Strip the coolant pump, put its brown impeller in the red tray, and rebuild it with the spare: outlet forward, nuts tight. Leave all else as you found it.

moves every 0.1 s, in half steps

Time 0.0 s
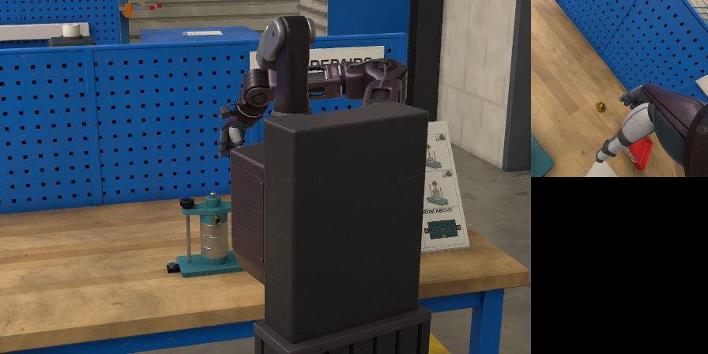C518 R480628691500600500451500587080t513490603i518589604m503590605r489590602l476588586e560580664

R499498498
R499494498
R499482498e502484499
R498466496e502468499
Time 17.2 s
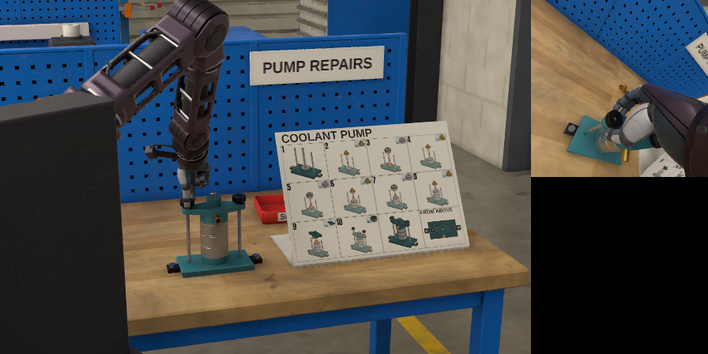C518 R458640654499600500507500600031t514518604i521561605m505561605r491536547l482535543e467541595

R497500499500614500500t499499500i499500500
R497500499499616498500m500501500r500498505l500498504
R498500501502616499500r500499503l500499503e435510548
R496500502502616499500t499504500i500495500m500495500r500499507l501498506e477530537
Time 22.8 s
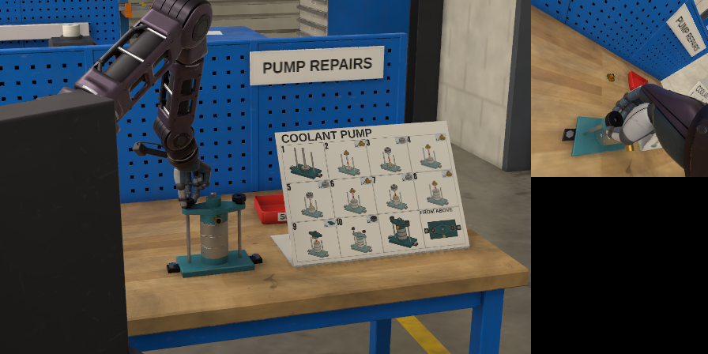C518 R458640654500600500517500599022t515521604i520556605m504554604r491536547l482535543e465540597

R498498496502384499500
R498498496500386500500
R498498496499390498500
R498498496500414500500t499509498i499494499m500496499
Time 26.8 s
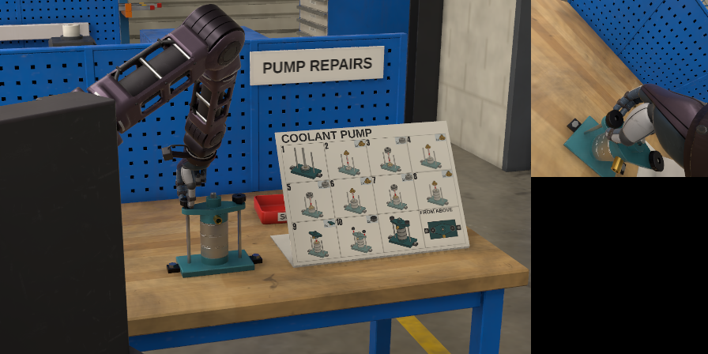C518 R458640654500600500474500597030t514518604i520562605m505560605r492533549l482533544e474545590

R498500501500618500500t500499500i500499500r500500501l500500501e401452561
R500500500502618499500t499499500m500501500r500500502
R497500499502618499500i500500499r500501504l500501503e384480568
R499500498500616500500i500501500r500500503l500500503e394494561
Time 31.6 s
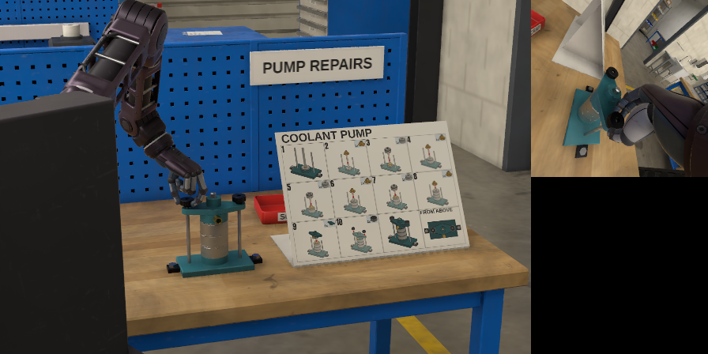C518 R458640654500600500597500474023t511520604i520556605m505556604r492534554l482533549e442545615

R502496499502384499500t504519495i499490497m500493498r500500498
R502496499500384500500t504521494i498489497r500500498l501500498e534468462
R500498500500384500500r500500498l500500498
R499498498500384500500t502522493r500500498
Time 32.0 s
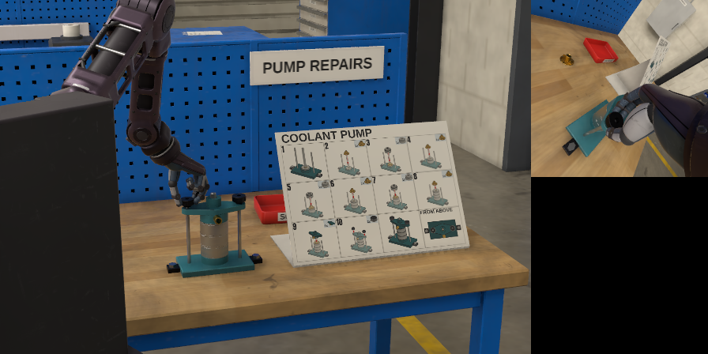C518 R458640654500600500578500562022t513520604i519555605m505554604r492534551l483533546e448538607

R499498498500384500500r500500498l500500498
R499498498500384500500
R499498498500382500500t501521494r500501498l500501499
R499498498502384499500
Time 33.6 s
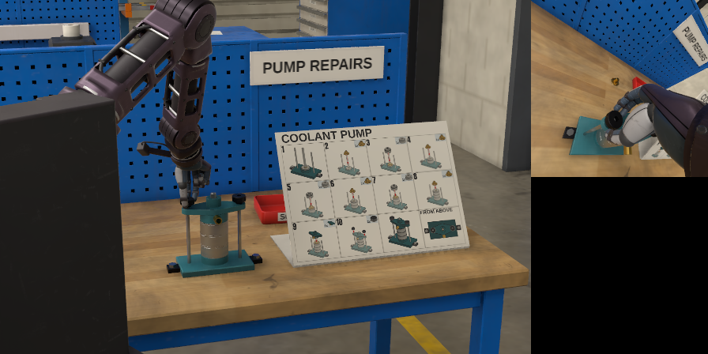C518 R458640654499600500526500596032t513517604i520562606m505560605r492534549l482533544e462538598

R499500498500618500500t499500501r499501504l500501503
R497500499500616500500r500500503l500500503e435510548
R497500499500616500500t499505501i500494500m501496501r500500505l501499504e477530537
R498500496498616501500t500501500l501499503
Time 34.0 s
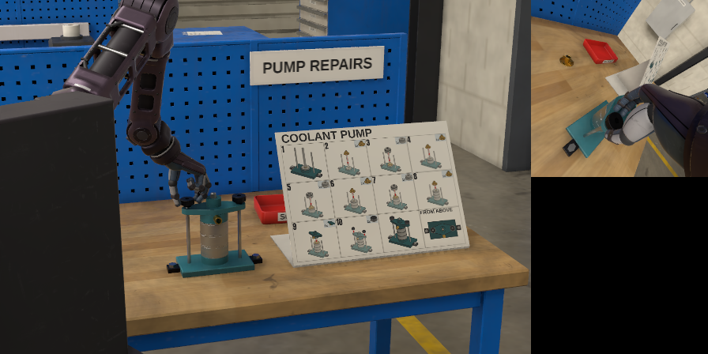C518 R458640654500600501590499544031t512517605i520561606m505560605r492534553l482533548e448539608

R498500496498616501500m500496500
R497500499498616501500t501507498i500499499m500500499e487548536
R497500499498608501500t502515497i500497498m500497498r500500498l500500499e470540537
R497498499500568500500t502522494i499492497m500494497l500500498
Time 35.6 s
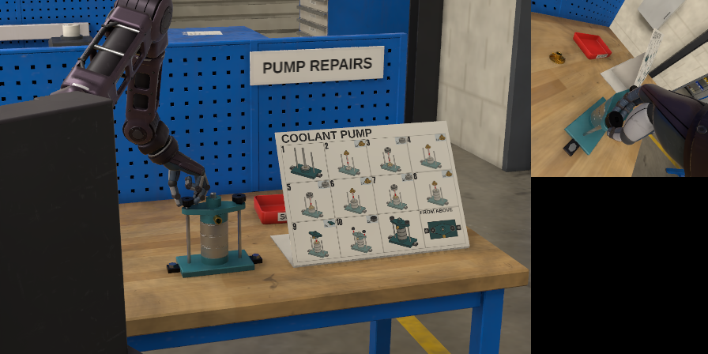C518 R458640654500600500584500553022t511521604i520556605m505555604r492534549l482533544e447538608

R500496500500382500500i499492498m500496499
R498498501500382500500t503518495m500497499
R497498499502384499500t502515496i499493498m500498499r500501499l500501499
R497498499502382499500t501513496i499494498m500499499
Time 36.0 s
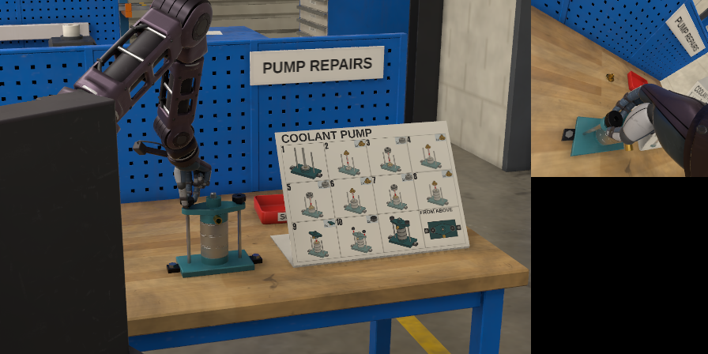C518 R458640654500600500517500599022t513521604i520557605m505555604r491535548l482535543e465540596

R496498497500382500500t501512497r500501499
R496498497500388500500t501515496i499491497m500496498
R496498497500394500500t501520494i499487496m500493497
R498498496500416500500t500510498i499493499m500496499
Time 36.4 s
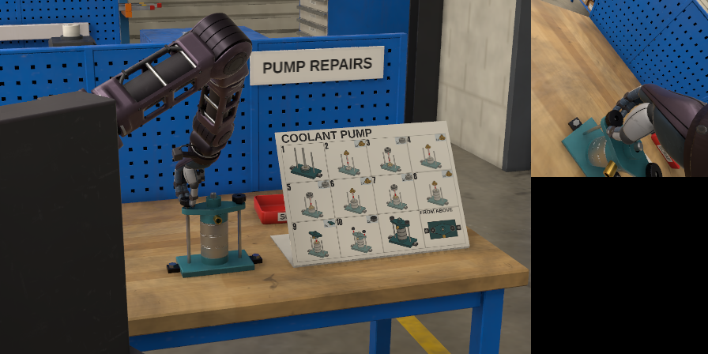C518 R458640654500600501440499580022t513522604i520558605m505556604r492536547l482535542e480552588

R497498495499450498500t500499500i499500500m500500501
R497498495499504498500t501497500i499502500m500502500
R496498497498564501500t501495500i500503500m500503500
R496498497498604501500
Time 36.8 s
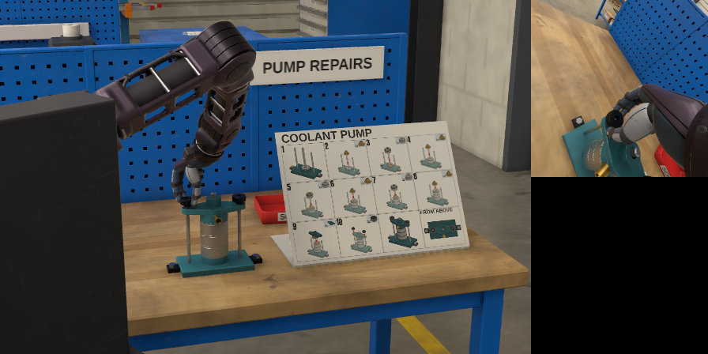C518 R458640654500600500438500578028t513520604i519561605m505559605r492536547l482535542e480552588

R496498497500618500500t500498500
R497500499500618500500m500501500r500499502l500499502
R500500500500618500500r500499503e407454559
R499502498500616500500m500501500r500499506l501498505
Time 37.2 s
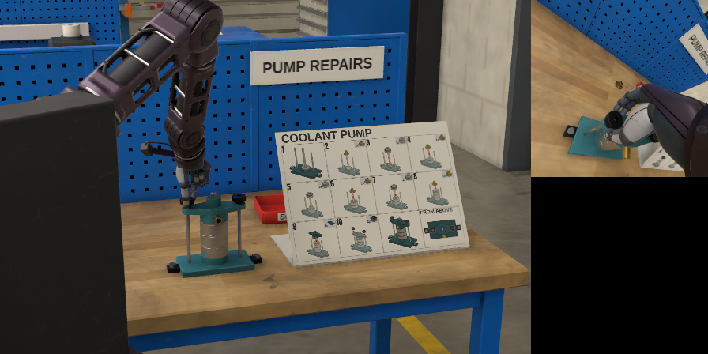C518 R458639654499600500517500598031t513518604i520562606m505560605r492535549l482534544e464539596

R496500497501614497500r500499505l500500503
R497500499501616497500l500500502e416498556
R499500498500616500500r500500502l500500501
R499500498500616500500i500494500m501496500r500500502l501499503
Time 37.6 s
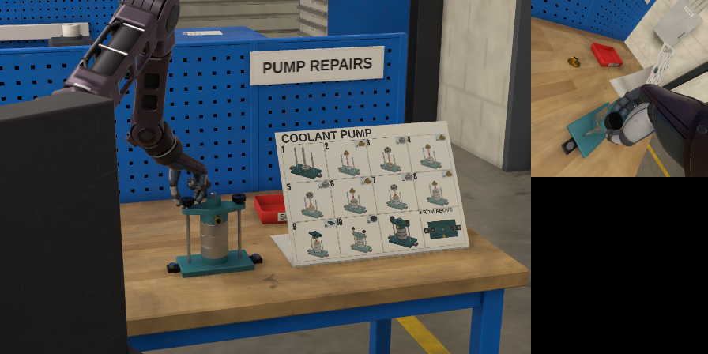C518 R458640654500600501585499553032t513517604i520562606m505561605r492534553l482534547e447538608

R497500499500614500500r500500502
R496500497499614503500t500501500m500496500
R499500498499616503500t500504500i500499500m500501500
R499500498498566501500t501513498i500495499m500496499r500500498l500500499e489528522
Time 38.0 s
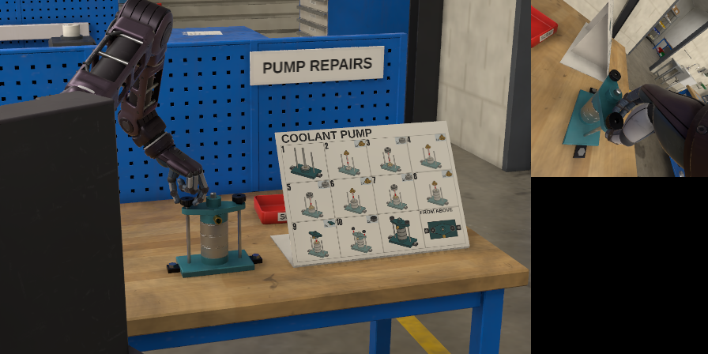C518 R458640654500600501596500473027t512517604i520557606m505557605r492534555l482533550e445546615

R499498498500478500500t502521495i499491497m500493497l500500498
R499496498502410499500t502523493i499490496m499491496r500500497
R501496497502384499500t502523493i499489497m499491497l501500498
R503496496500380500500r500500498l501500498
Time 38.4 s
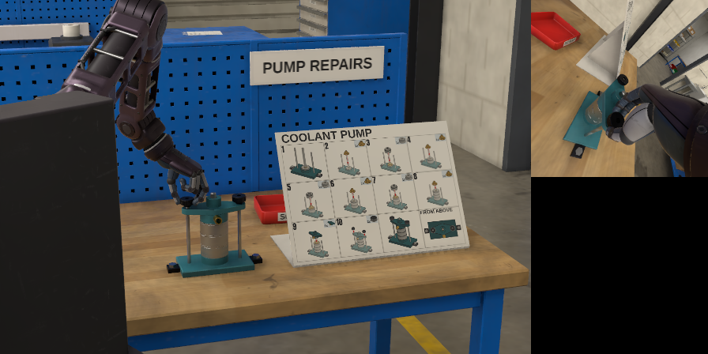C518 R458640655500600501599500514022t514520604i520555605m505556604r492534553l482533548e443541612

R501496497499382498500r500500498e540472461
R501496497500382500500t500523493r500500498l500500498
R500496496500382500500t499520494i498491497m500493498r500500498l500500498
R502498495500382500500t498517495i498493498m501495498r500500498
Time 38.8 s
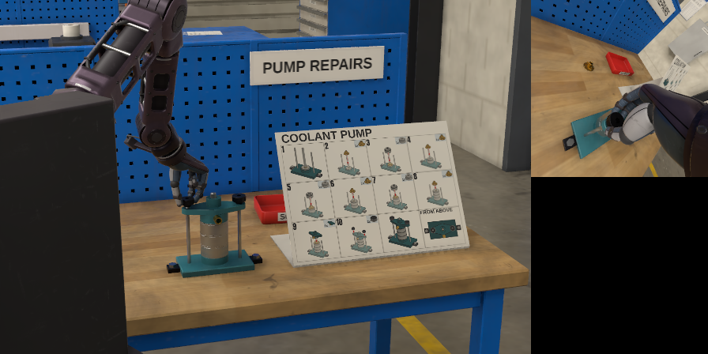C518 R457640655500600500564500577022t515520605i521554605m504555605r492534551l483533546e454537603

R503498496500382500500t497513496i498495498m501496498r500500498l500501498
R503498496502382499500t497510498i499496499m501497499r500501498
R503498496502382499500t496509498m500497499
R503498496502384499500t497513497i499492498m500495498l500501499
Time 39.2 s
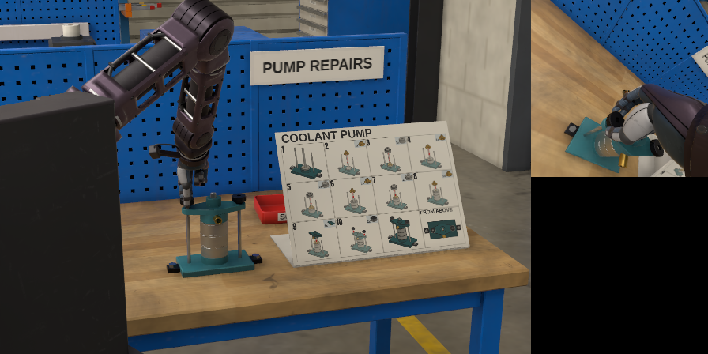C518 R457640654499600500476499597024t514520605i521556606m506556605r492534548l482534543e474545590

R503498496499390498500t498516495i498491497m500493497r499501499
R501498497499414498500t500507499i499495499m500497499
R501498497499448498500t502498500i500499500m500500501r500500501l500499501
R500498496502502499500t502496500i500501500m500502500r501499501
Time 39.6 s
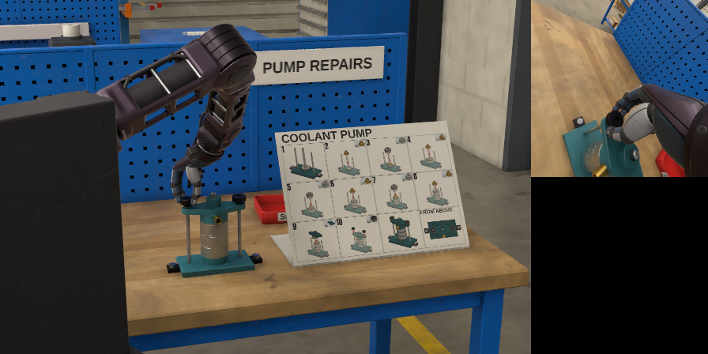C518 R458640654500600500426500567024t513521604i521558606m505557605r491535548l482534543e481555588

R498500496500560500500t501494500i500503499m500504499
R498500496500600500500t500495500m500504499
R497498499500616500500t500497500
R497498499500616500500
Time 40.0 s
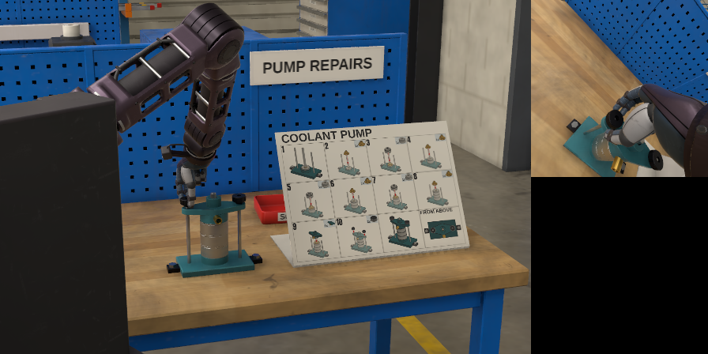C518 R458639654499600500476500597033t514516604i521561605m506562605r492534548l482534544e474544590

R497500499500616500500i499502500r500500501e403452560
R499500498499616498500t499501500i499501500l501499502
R497500499499614498500r499501504l500499504
R498500501502614499500r499500504e412500556
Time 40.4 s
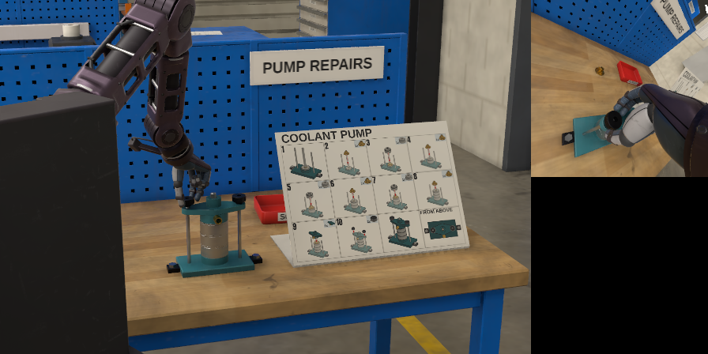C518 R458639654500600500547500588034t513516604i520562605m506562605r492534549l482533545e452536603

R498500501502614499500i500499500l500500502e464522539
R499500498500616500500t500504500i500496500m500496500r500499504l500500503
R498500496499616503500t500500501i500496500r500500503
R496500497499616503500t500499500i500495500m500496500
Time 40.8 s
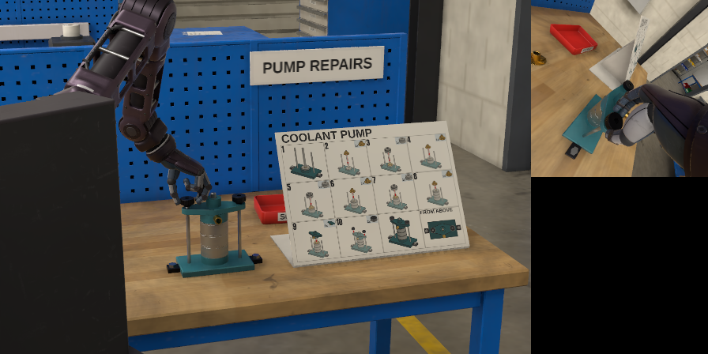C518 R458640654501600501597499525031t513517604i520560605m506560605r492534554l482532549e446542611

R497500499498616501500t500502500i499500500m500501500e491550534
R499500498498590501500t501511498i499497499m500497499r500500499l501500499e479536529
R497500499500546500500t501519496i499493498m499493498r500500497l501500498
Rt502523493i499490497m499490496
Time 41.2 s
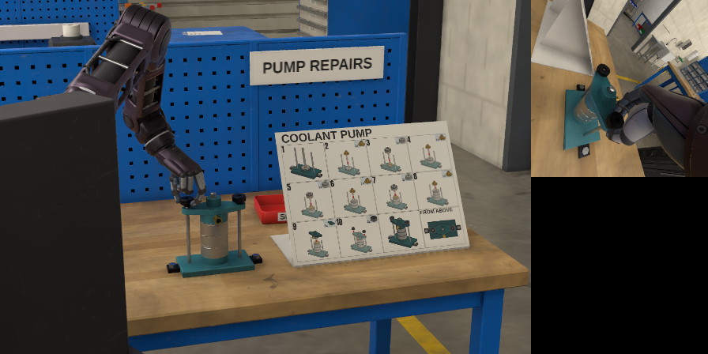C518 R457640654501600500589499455024t511520604i519557605m505557604r492534554l482533549e443549617

R501498497501500502500m500492497l501500498
R502498499501500502500t503521494i499489498m500491497r500500498l501500498
Rr500500498
Ri499490497r500500498l500500498
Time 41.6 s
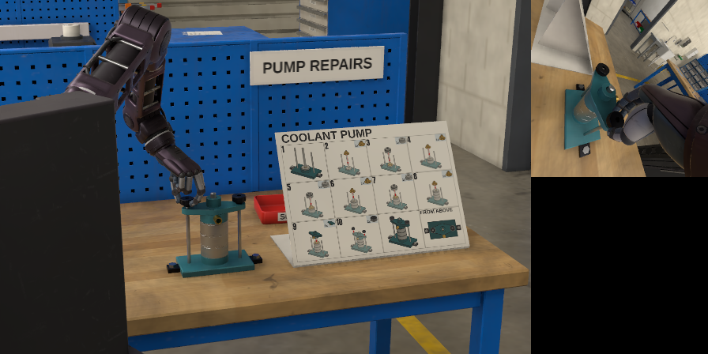C518 R457640654500600500589500454022t511521604i520556605m505556604r492534552l483533547e443549617

R502498499500492500500t504521493r500500498l500500498
R502498499500454500500
R502498499502412499500r500500498l500501498
R502496499502388499500
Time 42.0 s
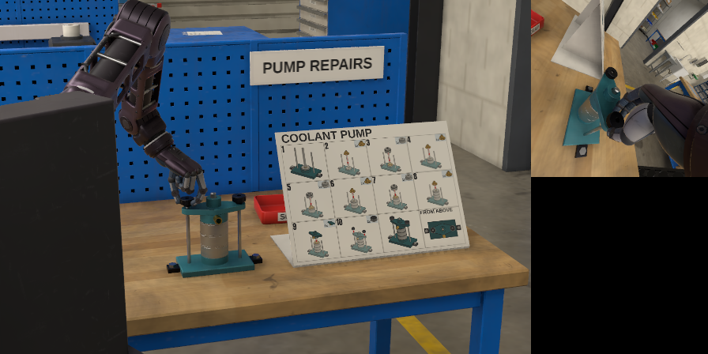C518 R458640654500600500599500483022t511520604i520555605m505555604r492534550l482533545e443545614

R502496499500382500500
R502496499500384500500t503522493r500501499l500501499e538468460
R500496500500384500500
R500498500500382500500
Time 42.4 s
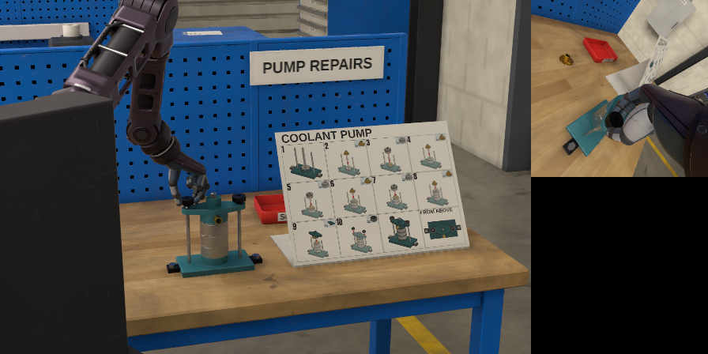C518 R458640654500600500579500562022t513520604i520555605m505554604r492534548l482534543e450538606

R499496498502382499500
R499496498502384499500t501523493m500494498r500501499l500501500
R499498498500384500500
R498498496500384500500
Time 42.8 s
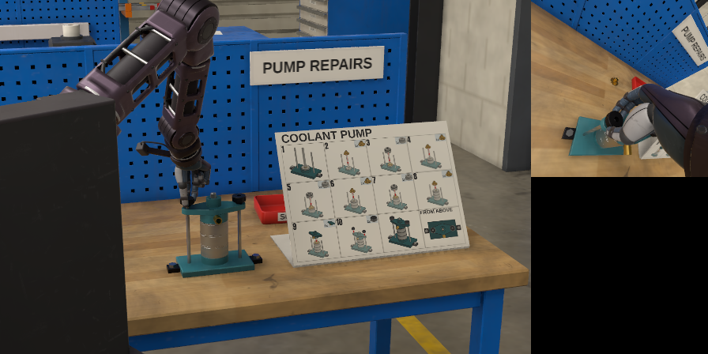C518 R458640654500600500517500599022t514521604i520556605m505555604r492535548l482535543e467541594

R498498496502384499500
R498498496502388499500t500520494i498489497m500492497r499501499
R498498496500400500500t500514496i499491498m500493498
R498498496499432498500t500505499i500496499m500497499r501500500
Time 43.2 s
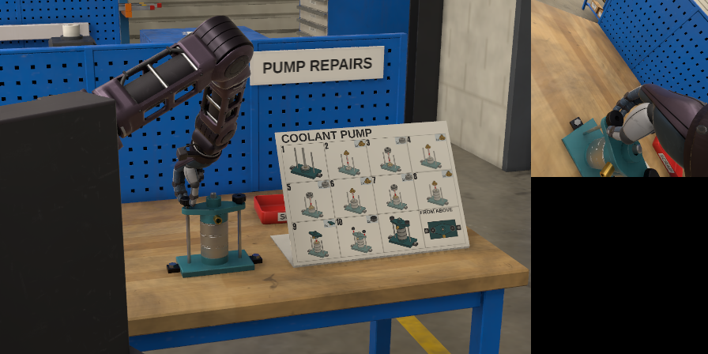C518 R458640654500600501434499575022t513522604i520558605m506557605r491536547l482535543e480552588

R498498496500474500500t500498500i500501500m500501500r501499500
R498498496500534500500t500496500i500503500m500502500
R498498496498586501500t500496500i500503500m500503500
R497498499498612501500
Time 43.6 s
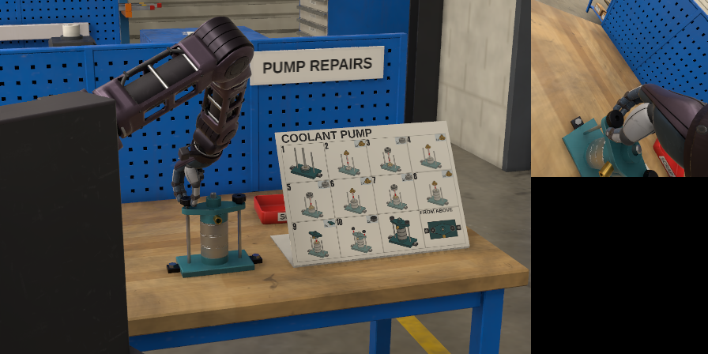C518 R458639654500600500446500584029t513519604i520561605m506560605r492535547l482535543e478550588

R497498499500618500500
R497500499500620500500t500498500r500499501l500500501e414448552
R499500498500618500500t500499500i500499500m500501500r500499503l500498502
R497500499499618498500r499499506l501498505
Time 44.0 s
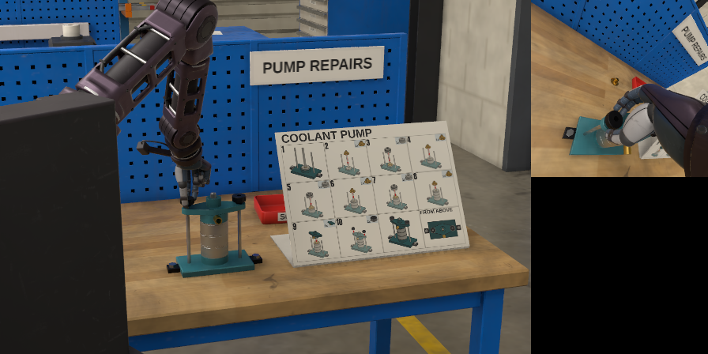C518 R458639654499600500527500596032t513517604i520562605m505561605r492534548l482535544e462538597

R497500499501616497500l500499503
R497500499502616499500e432508552
R499500498500616500500t500505500i500495500m500495500r500500503l500499503
R500500496498614501500t500500501
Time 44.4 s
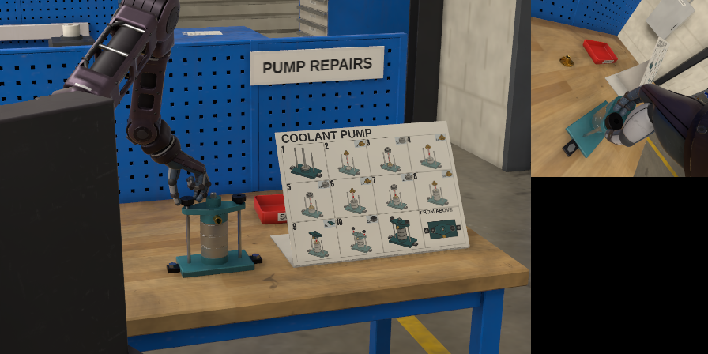C518 R458639654500600501589499545031t513517604i520560605m505561605r492534553l482533548e448539608

R498500496498616501500t500499500m500495500r500500502
R497500499500616500500t501506499i499500500m500500499
R497500499498600501500t501517497i499495499m500495498r500500498l500501498e481542533
R497500499498522501500t502524493i499491497m499492496l501500498
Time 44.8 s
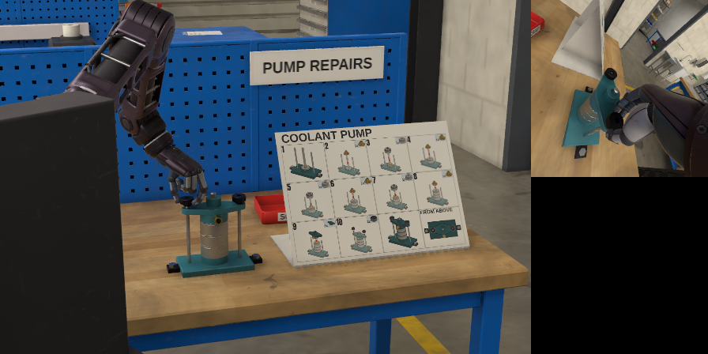C518 R458640654500600500594500467025t511519604i520556605m506556604r492534555l482533549e444547615

R500498500500438500500t503524493i499490497m499491497l501501498
R502496499503394501500i499489497m499490497r500500498l501501498
R502498499502384499500t504522493m500490497r500500498
R503498501502382499500r500500498l500500498
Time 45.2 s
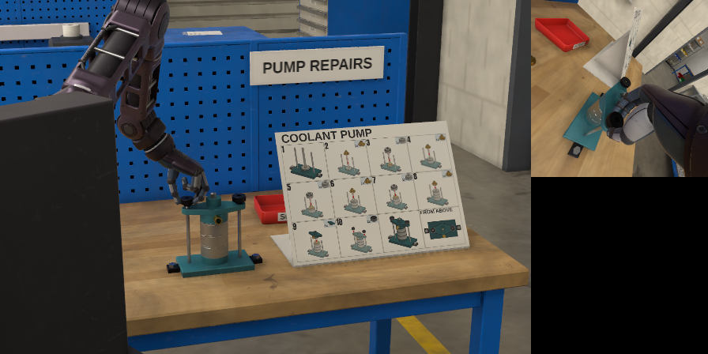C518 R458640654500600501597500525022t512520604i520555605m505554604r492534552l483534547e444540611

R500498500500382500500m500492497r500500498l500500498
R499498498500384500500t502521494i499492498m500494498r500500498
R499498498500386500500t501518495i499493498m500495498r500500498l500500498
R499498498500384500500t500515496i499493498r500500498
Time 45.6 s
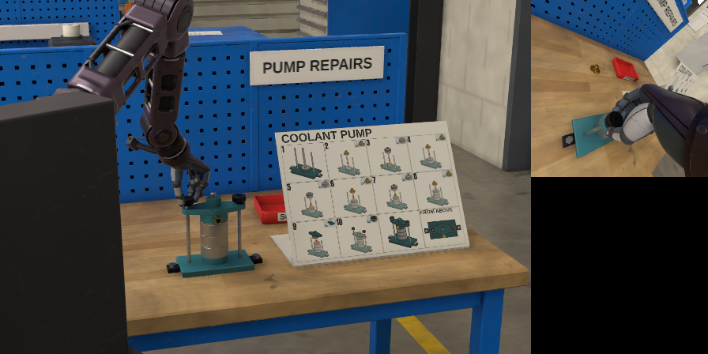C518 R458639654500600500546500589022t513520604i520556605m505555605r492534550l482534545e457537601

R499498498500384500500t500512497i499494498m500496498r500501498l500501499
R499498498502384499500t500511497l500501499
R499500498502386499500t501513497i499492498m500494498
R499500498500390500500t501518495i498489497m500491497r500501499
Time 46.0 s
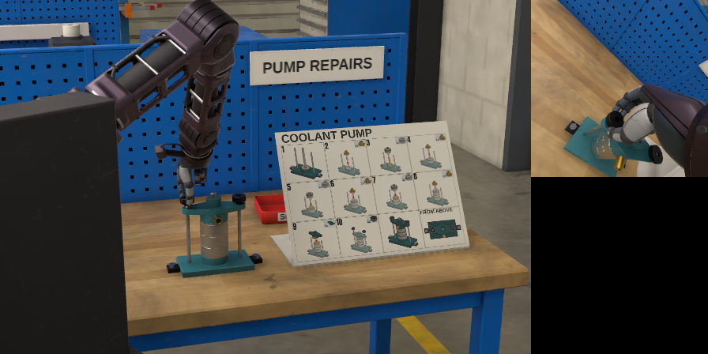C518 R458639654500600500465500594023t512521604i520557605m505556605r492534548l482535543e475546589

R501500497500400500500t502520494i498488496m500489496
R501498497500432500500t502520494i498487496
R499498498500466500500r499501499
R499496498
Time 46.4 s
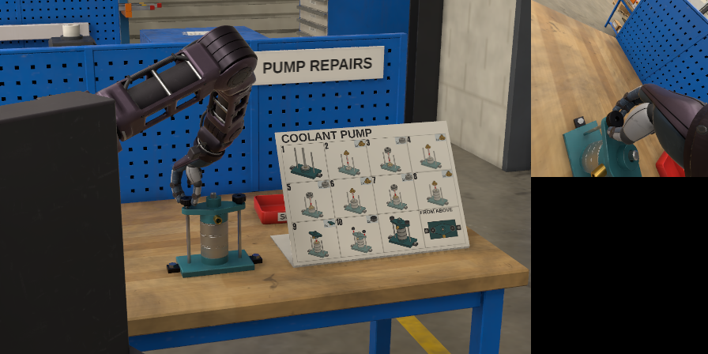C518 R458640654500600500424500564022t512522604i520557605m505556605r492535547l482535543e481555588

R501492497
R501492497
R501492497
hold
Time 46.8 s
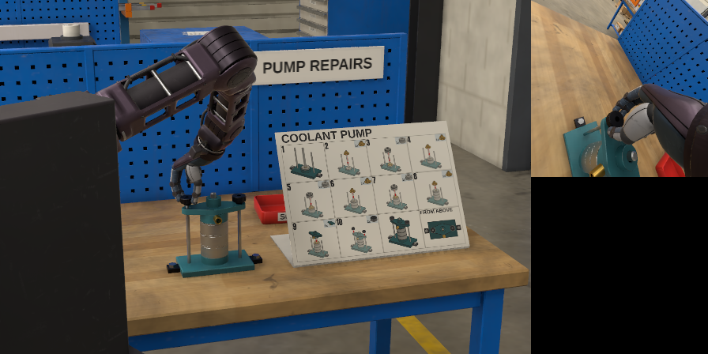C518 R458639654500600500423500564022t511522604i520557605m505557605r491536547l482535543e481555588

hold
hold
R501482497
R501472497t503518495
